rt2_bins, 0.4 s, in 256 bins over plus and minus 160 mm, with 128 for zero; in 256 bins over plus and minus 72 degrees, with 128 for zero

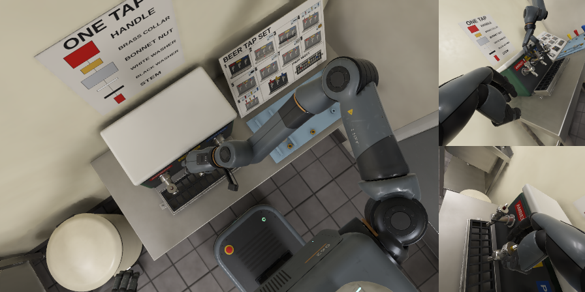R 466 -2 987, 1 -1 -100, 64 77 0, 33, tips 17 22 124, 26 72 125, 6 71 124, -13 40 65. L 330 371 976, 37 -39 -84, -60 59 -54, 22, tips 17 -27 123, 25 -66 124, 6 -66 125, -14 -66 121. Base. Camera 316 44 2107, 15 -12 -98, -64 -76 0

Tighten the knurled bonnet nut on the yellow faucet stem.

0 127 127 128 127 128 213 169 128 128 128 128 127 127 128 128 128 128 128 129 128 128 128 128 128 128 196 128 128 128 128 128 128 128 128 128 128 128 128 128 128 128
